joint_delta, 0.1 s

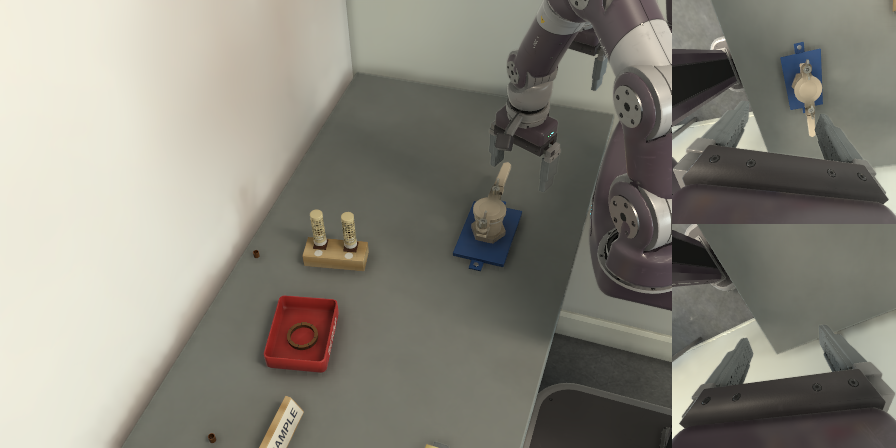R joints 43 10 31 123 1 16 61, 258 -372 182, 0 0 -100, 97 -25 0, 94. L joints -47 14 30 110 0 26 -65, 287 -52 196, 1 -1 -100, 93 -38 1, 94. Torso joints 839. Base. Camera 96 1052 1215, 32 -62 -72, -92 -37 -9

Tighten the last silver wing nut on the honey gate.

R499499500501499499501500 L501500500500500501499500 B500500500
